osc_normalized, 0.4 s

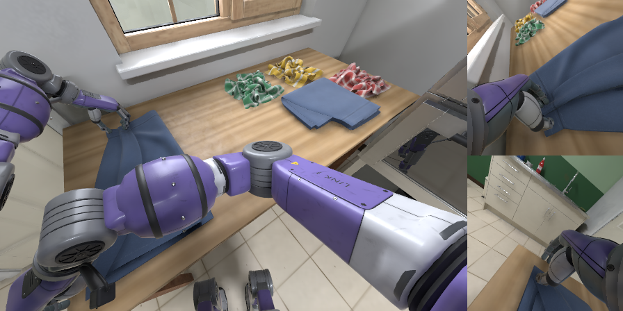R 186 285 823, -6 12 -99, -40 90 14, 31, tips 15 23 125, 21 70 125, 4 70 125, -12 70 122. L 634 336 826, -6 13 -99, -48 87 14, 31, tips 14 -24 124, 21 -70 125, 4 -70 125, -13 -71 122. Base. Head -9 54. Camera 181 -11 1213, 58 -9 -81, -15 -99 0

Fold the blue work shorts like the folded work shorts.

[-0.017, 0.037, 0.002, 0.000, 0.000, 0.000, 0.37, 0.000, 0.000, 0.000, 0.000, 0.000, 0.000, 0.000, 0.000, 0.000, 0.000, 0.000, 0.000, -0.015, 0.040, 0.003, 0.000, 0.000, 0.000, 0.36, 0.000, 0.000, 0.000, 0.000, 0.000, 0.000, -0.006, -0.001, 0.000, 0.000, 0.000, 0.000, 0.000, 0.000, 0.000, 0.000, 0.000]
